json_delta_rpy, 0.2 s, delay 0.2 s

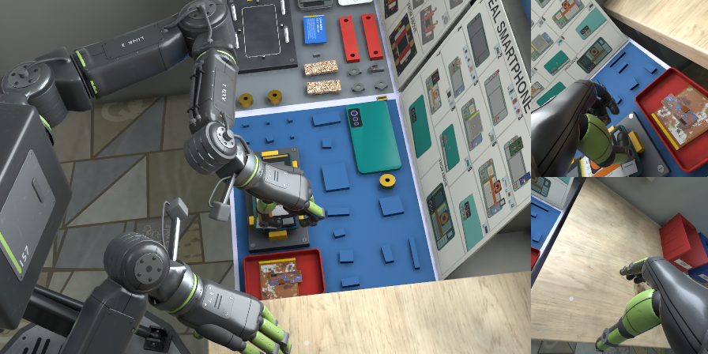R 491 -155 174, 0 0 -100, 100 0 0, 96, tips 15 -12 123, 21 106 124, 4 106 125, -13 107 122, -28 104 102. L 501 126 42, 5 1 -100, -99 -14 -5, 17, tips 17 -23 106, 18 -67 108, 7 -44 74, -10 -40 66, -21 -39 59. Base. Camera 740 -681 1264, -20 58 -79, 97 20 -9

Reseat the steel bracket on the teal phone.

{"left": {"position": {"x": -7.6, "y": 1.6, "z": 0.9}, "rotation": {"roll": 0.2, "pitch": 1.1, "yaw": -13.1}, "grip": 0.12, "thumb": {"thumb_x": 0.1, "thumb_y": -1.0, "thumb_z": -2.3}, "index": {"index_x": 0.0, "index_y": 4.9, "index_z": -2.0}, "middle": {"middle_x": 0.0, "middle_y": -0.3, "middle_z": -2.6}, "ring": {"ring_x": 0.1, "ring_y": 0.2, "ring_z": -2.1}, "little": {"little_x": -0.3, "little_y": -1.0, "little_z": -2.0}}}
